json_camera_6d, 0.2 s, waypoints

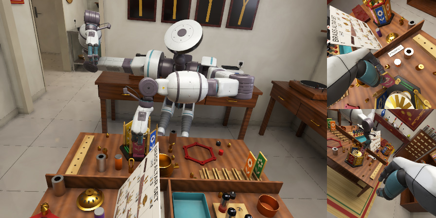R -407 -290 1232, -8 89 44, 13 45 -88, 24, tips 21 35 153, 30 80 155, 6 81 154. L -121 136 974, -13 67 73, 5 -73 68, 1, tips 21 -47 153, 31 -68 154, 6 -68 152. Base. Camera 1475, 8 -89 -44
{"right": {"position": [-0.407, -0.290, 1.232], "rotation": [0.988, 0.013, 0.156, 0.133, 0.451, -0.883], "gripper": 0.024, "thumb": [0.021, 0.035, 0.153], "index": [0.030, 0.080, 0.155], "middle": [0.006, 0.081, 0.154]}, "left": {"position": [-0.121, 0.136, 0.974], "rotation": [-0.991, -0.123, -0.058, 0.051, -0.733, 0.678], "gripper": 0.001, "thumb": [0.021, -0.047, 0.153], "index": [0.031, -0.068, 0.154], "middle": [0.006, -0.068, 0.152]}, "base": [0.000, 0.000, 0.000]}

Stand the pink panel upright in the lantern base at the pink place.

{"right": {"position": [-0.407, -0.289, 1.232], "rotation": [0.988, 0.013, 0.156, 0.133, 0.451, -0.883], "gripper": 0.024, "thumb": [0.022, 0.035, 0.153], "index": [0.030, 0.080, 0.154], "middle": [0.006, 0.081, 0.154]}, "left": {"position": [-0.120, 0.138, 0.975], "rotation": [-0.992, -0.108, -0.069, 0.033, -0.734, 0.678], "gripper": 0.000, "thumb": [0.021, -0.060, 0.149], "index": [0.030, -0.062, 0.152], "middle": [0.006, -0.062, 0.149]}, "base": [0.000, 0.000, 0.000]}
